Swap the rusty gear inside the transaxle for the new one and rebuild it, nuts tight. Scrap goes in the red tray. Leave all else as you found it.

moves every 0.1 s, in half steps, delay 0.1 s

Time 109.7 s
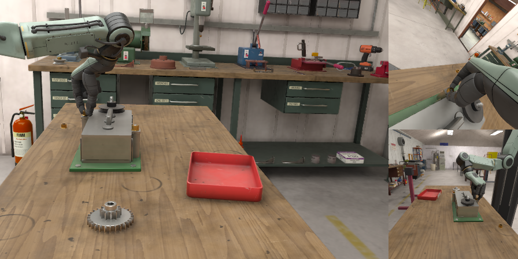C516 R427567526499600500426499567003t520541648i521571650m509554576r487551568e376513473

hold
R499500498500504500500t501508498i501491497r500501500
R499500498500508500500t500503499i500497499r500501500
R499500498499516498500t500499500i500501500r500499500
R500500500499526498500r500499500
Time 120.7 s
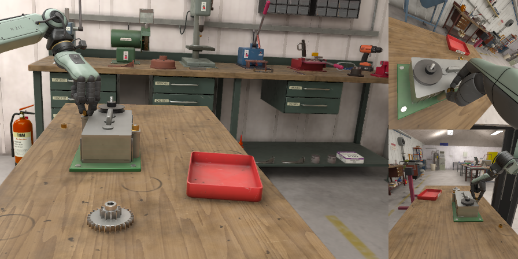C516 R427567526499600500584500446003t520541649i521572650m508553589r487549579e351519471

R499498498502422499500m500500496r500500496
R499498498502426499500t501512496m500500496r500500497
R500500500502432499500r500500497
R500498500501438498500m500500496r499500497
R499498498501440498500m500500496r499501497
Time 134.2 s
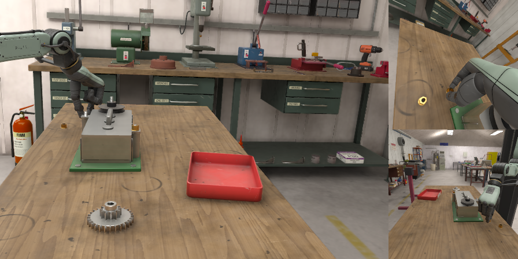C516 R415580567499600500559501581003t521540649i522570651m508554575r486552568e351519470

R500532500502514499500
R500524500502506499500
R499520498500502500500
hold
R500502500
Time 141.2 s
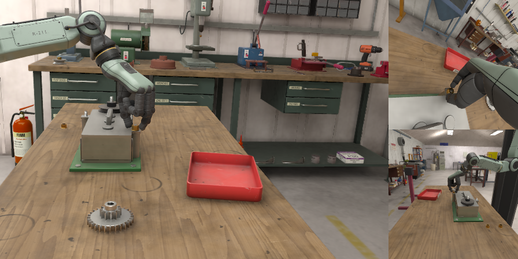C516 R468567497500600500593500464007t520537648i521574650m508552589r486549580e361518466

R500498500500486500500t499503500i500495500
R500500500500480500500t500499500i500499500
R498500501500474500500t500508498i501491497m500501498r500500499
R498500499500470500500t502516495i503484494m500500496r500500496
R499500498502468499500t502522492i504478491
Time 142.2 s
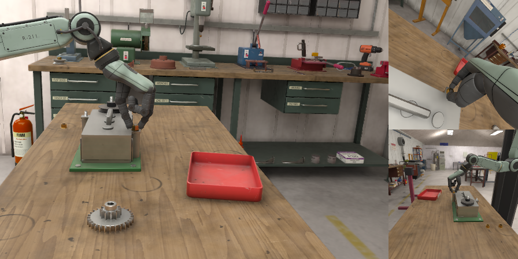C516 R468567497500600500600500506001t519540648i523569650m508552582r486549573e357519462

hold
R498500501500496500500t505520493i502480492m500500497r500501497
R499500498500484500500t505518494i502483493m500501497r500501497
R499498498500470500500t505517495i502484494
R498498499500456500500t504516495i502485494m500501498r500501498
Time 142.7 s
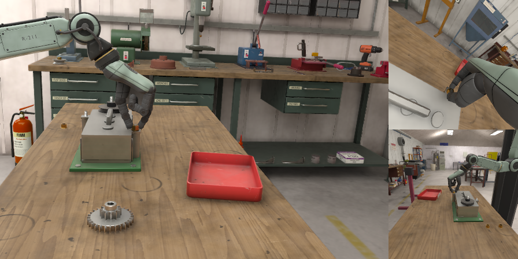C516 R468567497500600500599500511002t519540648i522569650m508553577r486550569e357519462

R498500499500448500500t503515496i502485495r500501499
R500500500500446500500t502514496i502485495
R500500500500444500500
R500500500502440501500t501513496i502486495
R499500498502436501500
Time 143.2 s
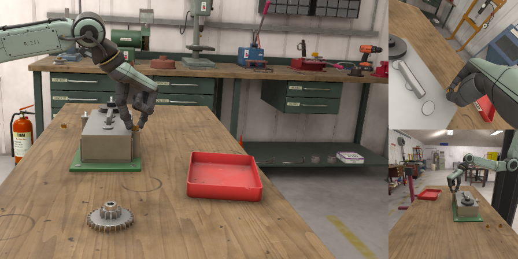C516 R468567497500600499583500555003t521540648i521570650m508554575r486552567e361518461

R499500498501432502500t502513496
R500500500500430500500
R500500500500426500500
R499500498501420502500
R499500498499418502500
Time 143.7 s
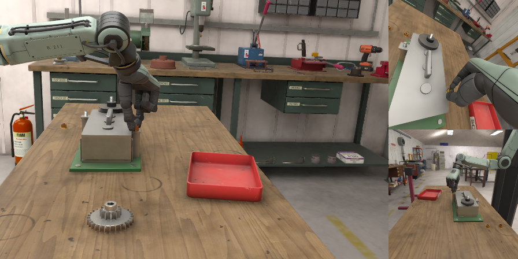C516 R467567497501600500533500595003t521540648i521570650m508554575r486552567e376514460

R502500499499416502500
R500500500499414502500
R499500498501416502500
R501500498499416502500
R502500499499416502500
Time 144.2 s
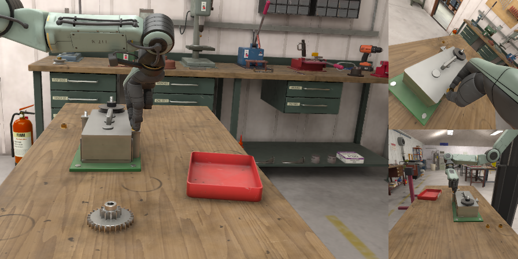C516 R467567497501600501456500590002t521541648i521571650m508554575r486552567e400501463

R500500500498418501500t500511496
R500500500498418501500
R502500499498418501500
R502500499498422501500
R502498499496452499500
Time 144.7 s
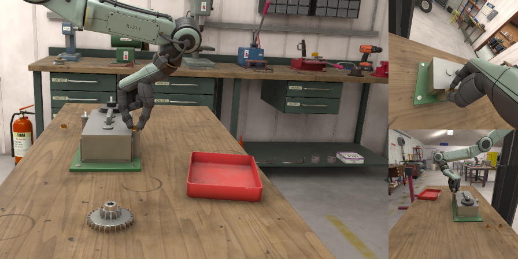C516 R467567497500600501405499532002t520541648i521571650m508554575r486552567e419483474

R502498499496482499500
hold
hold
R502500499500506500500t501509498i502489497
R502500499500510500500t501503499i501496499
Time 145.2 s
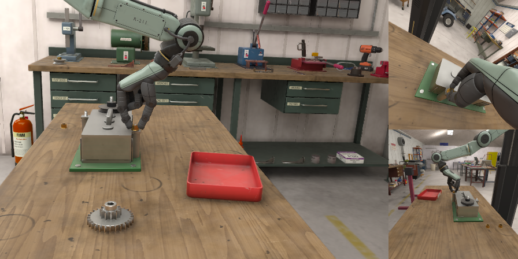C516 R467567496500600500401499511003t520541648i521571650m508554575r486552567e422477478

R502500499498516499500t501500500i500501500
R500500500498524499500t501499500
R500500500500548500500t500499500
R500502500500572500500t500499500i499500500
R499502498500582500500t500497500i499502500
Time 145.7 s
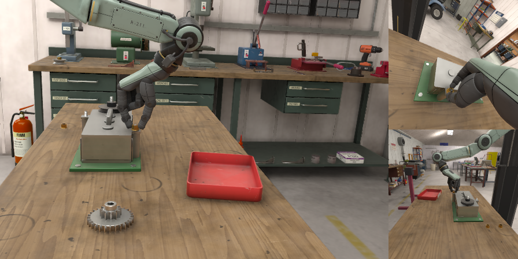C516 R467567497500600500406500533005t520539648i521573650m508554575r486552567e419483474

R499500498500584500500t500495500i499504499
R500500500500584500500t500497500i499504499
R500502500499586498500t500499500
R498502501501586498500i500502500m500500502r500499503
R498500501502586499500t500500501m500499508r500497507
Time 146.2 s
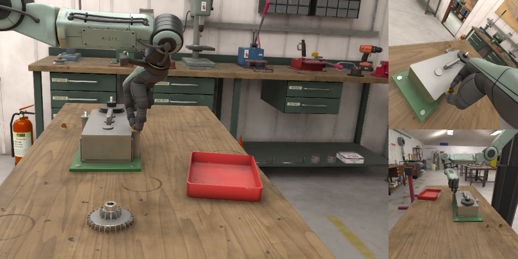C516 R468567496500600499457501590011t520535648i521578650m508554575r486552567e401501463

R498500501502586499500t500499500m500499510r500497509
R498502499499586498500t500499500m500500506r500498508
R498502501499584498500t500499500m499501504r500500505
R499500502499580498500m499500503r500500503
R500502500500574500500
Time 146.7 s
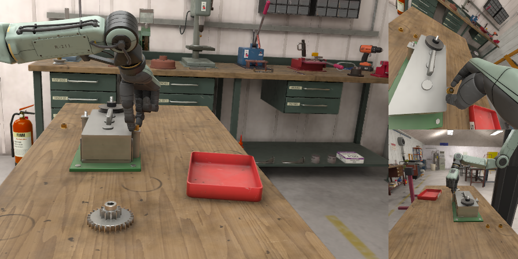C516 R467567497499600500536500593012t520535648i521579650m508553585r486548578e376514460

R500502500499570498500m500500503r500500501
R500502500499566498500
R500500500499562498500m500500502
R500500500499560498500
R500500500498556499500
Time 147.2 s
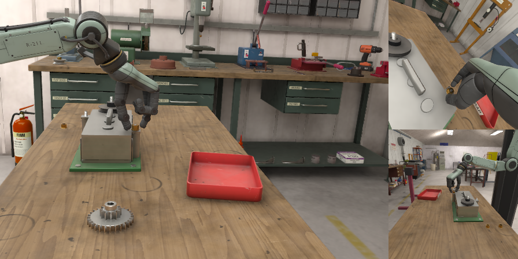C516 R467567496499600500585500552013t519534648i521579650m508553589r486548579e361518461

R498502501498556499500
R501500502500556500500
R500500500500556500500
R500500500498556501500
R498502501498560501500
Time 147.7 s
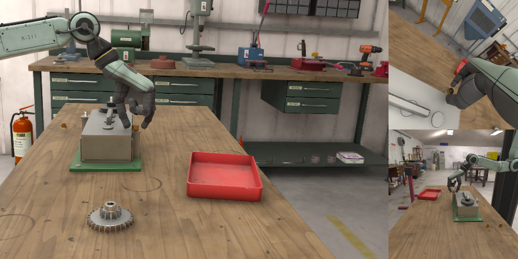C516 R468567496500600501600500501013t519534648i521579650m508552589r486548579e357519463

R501500502500564500500
R501500502500568500500
R501500502498570501500
R501500502498576501500
R500500500499580502500
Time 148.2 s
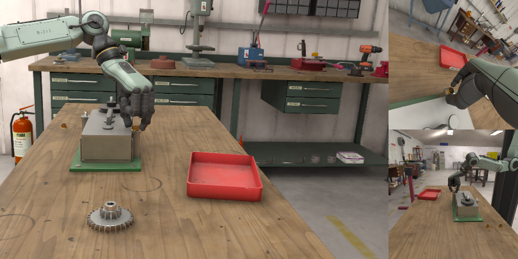C516 R467567497500600501582500443013t519534648i521579650m508552589r486548579e364517469

R500500500499582502500
R501500502499576502500
R500500500499548502500
R500500500501518502500
hold
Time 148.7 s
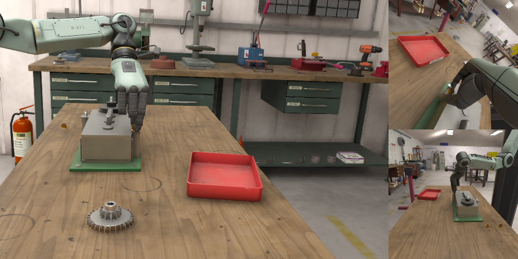C516 R468567497501600499530499405013t519534648i521579650m508552589r486548579e380510480

hold
R499500498501498502500t500501500i500499500
R500500500501496502500t500504500i500496500
R500500500500494500500i501492500
R500500500500492500500t500504500i500496500
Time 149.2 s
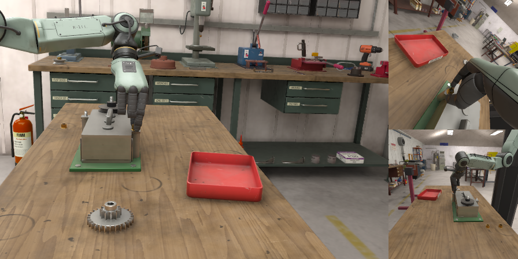C516 R467567496500600500530500404011t520535648i521578650m508552589r486548579e380509480

R500500500500488500500t500503500i500496500
R500500500500480500500t500503500i500496500
R498500501500456500500t500499500i500499500
R498500501500430500500t500504499i501496499m500500499r500500499
R498500501500420500500t501509497i502491496m500500496r500500496
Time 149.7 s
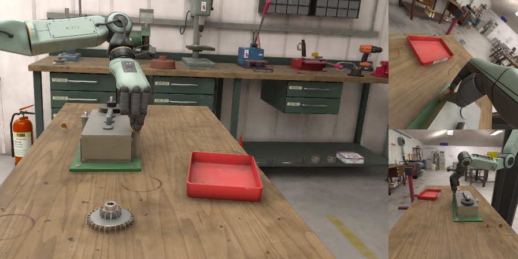C516 R468567497499600500549500413005t520539649i521573651m508552589r486548579e375512477

R498500501501422498500t501512497i502488496
R500500500501426498500m500500496r500500496
R500500500501428498500m500500496r500500497
R500500500502432499500m500500496r500500497
R499500498502436499500t501511497m500500496r500501497
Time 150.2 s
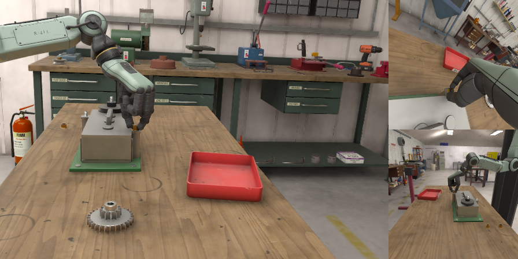C516 R468567497500600499594500466003t519540648i522571650m508553584r486548574e360518466

R499500498502440499500m500500496r500501497
R500500500502444499500
R500500500502444499500m500500497r500501497
R499500498502444499500
R499500498500444500500t502511497m500501497r500501498
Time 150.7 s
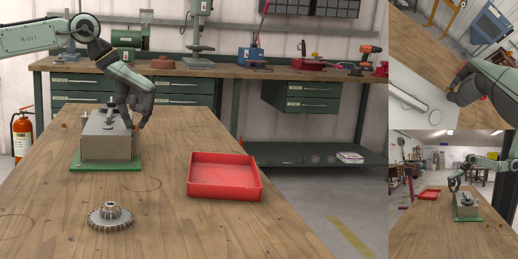C516 R467567497500600500597500522003t519541648i522571650m508553578r486550570e357519462

R500500500500442500500
R500500500502440501500r500501499
R499500498502438501500
R501500498501434502500
R500500500501428502500
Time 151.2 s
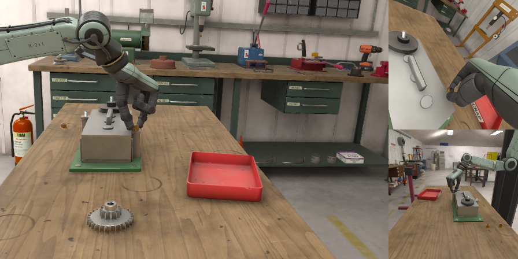C516 R467567497500600500571500571003t520541648i522571650m508554576r486551568e364517460

R500500500501424502500
R499500498501420502500
R500500500501416502500
R502500499501414502500
R502500499501414502500
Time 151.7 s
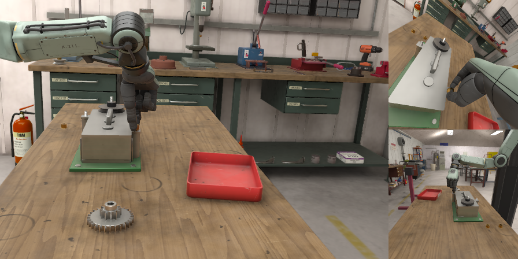C516 R467567497501600500505500600003t520541648i522571650m508554576r486551567e385510460

R500500500499414502500
R500500500499414502500
R502500499499414502500
R502500499499416502500
R500500500498416501500
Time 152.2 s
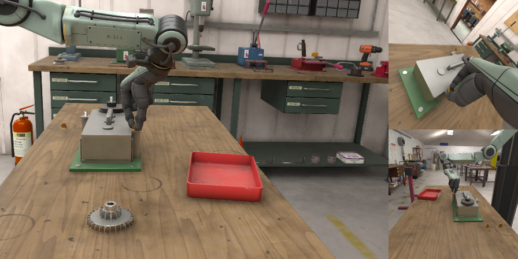C516 R467567497501600501431500572003t520541648i522572650m508554576r486551567e408495466

R500500500498416501500
R500500500496420501500
R500500500496450501500
R500500500498482501500
hold
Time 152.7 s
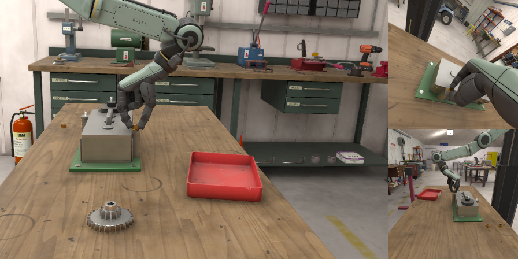C516 R467567497500600501401500512002t520541648i521572650m508554576r486551567e421478477

hold
R500500500498504501500t501507498i501491498
R500500500498510501500t501502499i501497499
R500500500500516500500t501500500i500501500
R500500500500524500500t500499500
